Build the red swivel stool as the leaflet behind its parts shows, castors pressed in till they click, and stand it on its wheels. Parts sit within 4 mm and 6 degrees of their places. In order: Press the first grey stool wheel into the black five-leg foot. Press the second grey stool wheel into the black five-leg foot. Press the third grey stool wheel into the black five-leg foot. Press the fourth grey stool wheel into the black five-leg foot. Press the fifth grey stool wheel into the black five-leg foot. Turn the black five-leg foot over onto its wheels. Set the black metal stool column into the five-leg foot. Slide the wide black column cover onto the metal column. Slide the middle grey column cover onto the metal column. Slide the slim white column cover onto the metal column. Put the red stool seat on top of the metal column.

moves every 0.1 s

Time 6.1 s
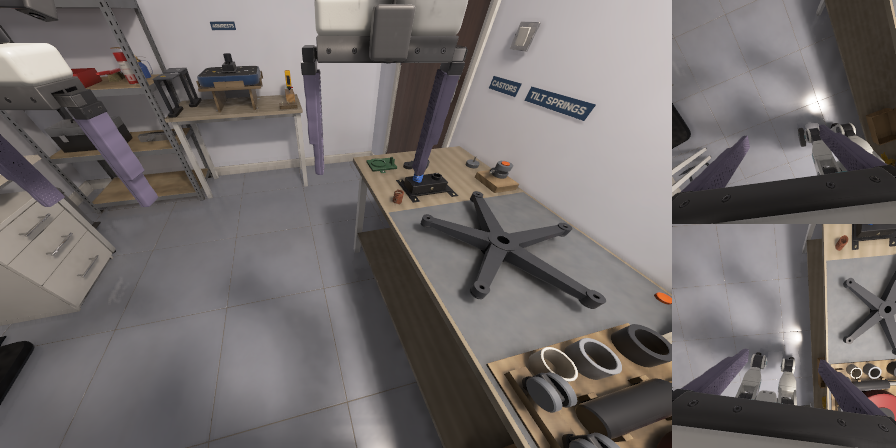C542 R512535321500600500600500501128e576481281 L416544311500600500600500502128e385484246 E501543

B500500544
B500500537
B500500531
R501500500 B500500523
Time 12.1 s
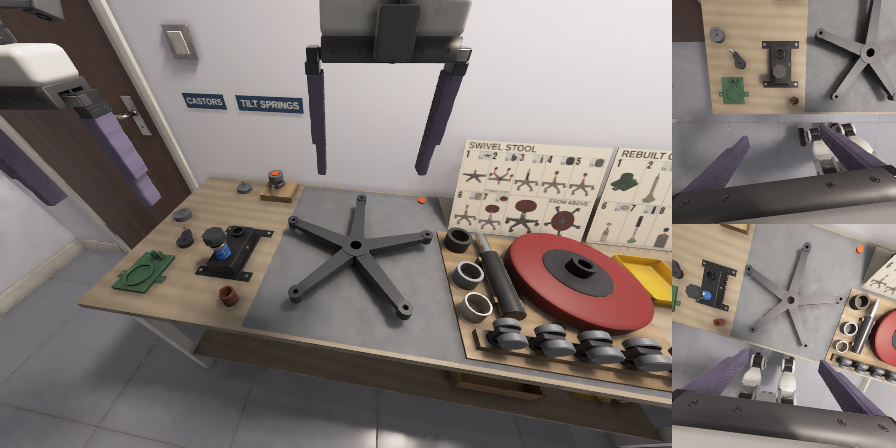C542 R513535321500600500600500501128e576481282 L417544312500600500600500502128e385484244 E501543

B500500461
R499500500 L499500499 B500500468
B500500474
B500500481
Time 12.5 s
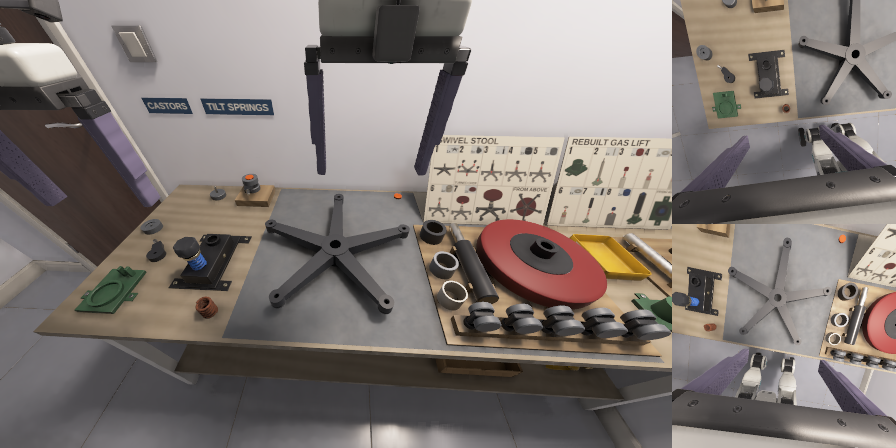C542 R513535321500600500600500501128e575481283 L417544311500600500600500502128e384484243 E501543

R499500500 B500500489
L499500500 B500500496
hold
hold
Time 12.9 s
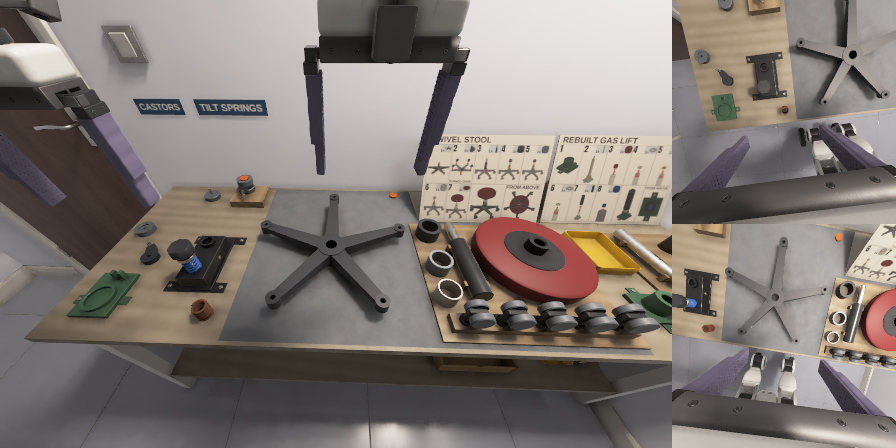C542 R512535321500600500600500501128e576481282 L416544311500600500600500502128e384484244 E501543

hold
hold
E493504
E474513
E455524
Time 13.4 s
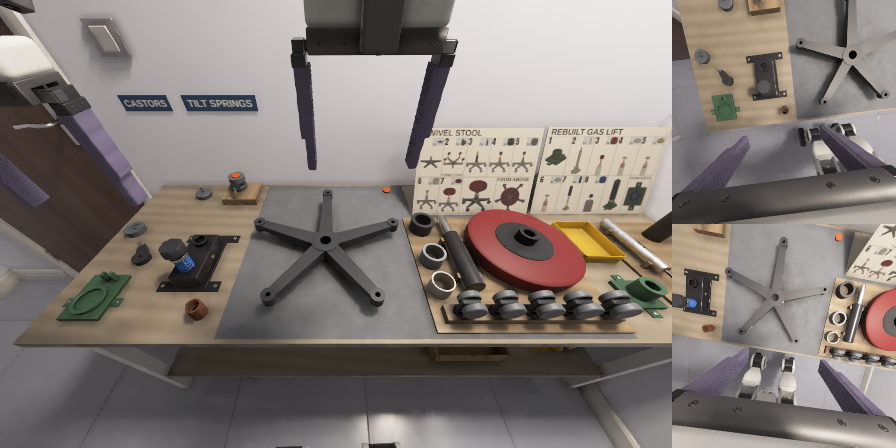C543 R507535322500600500600500507128e572481287 L412543307500600500600500507128e384483238 E497545

E449527
E462520
hold
hold
